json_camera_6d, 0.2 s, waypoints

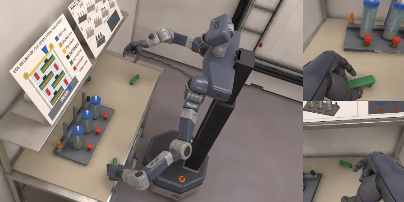R -128 -254 1838, -48 86 17, -83 -50 23, 40, tips 15 9 125, 15 85 125, 6 43 74, -10 40 66, -22 39 59. L -188 332 1605, -15 0 99, 98 11 15, 15, tips 15 -26 124, 16 -68 126, 6 -43 74, -10 -41 66, -21 -39 60. Base. Camera 2344, 17 -64 -75
{"right": {"position": [-0.128, -0.254, 1.838], "rotation": [-0.283, 0.037, -0.958, -0.833, -0.504, 0.227], "gripper": 0.040, "thumb": [0.015, 0.009, 0.125], "index": [0.015, 0.085, 0.125], "middle": [0.006, 0.043, 0.074], "ring": [-0.010, 0.040, 0.066], "little": [-0.022, 0.039, 0.059]}, "left": {"position": [-0.188, 0.332, 1.605], "rotation": [0.113, -0.993, 0.019, 0.983, 0.115, 0.145], "gripper": 0.015, "thumb": [0.015, -0.026, 0.124], "index": [0.016, -0.068, 0.126], "middle": [0.006, -0.043, 0.074], "ring": [-0.010, -0.041, 0.066], "little": [-0.021, -0.039, 0.060]}, "base": [0.000, 0.000, 0.000]}

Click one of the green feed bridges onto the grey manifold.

{"right": {"position": [-0.128, -0.254, 1.838], "rotation": [-0.283, 0.037, -0.958, -0.833, -0.504, 0.227], "gripper": 0.041, "thumb": [0.015, 0.009, 0.125], "index": [0.015, 0.085, 0.125], "middle": [0.006, 0.044, 0.074], "ring": [-0.010, 0.040, 0.065], "little": [-0.022, 0.039, 0.059]}, "left": {"position": [-0.190, 0.336, 1.618], "rotation": [0.113, -0.993, 0.021, 0.983, 0.115, 0.145], "gripper": 0.009, "thumb": [0.015, -0.030, 0.124], "index": [0.015, -0.063, 0.126], "middle": [0.006, -0.043, 0.074], "ring": [-0.010, -0.041, 0.065], "little": [-0.021, -0.039, 0.059]}, "base": [0.000, 0.000, 0.000]}
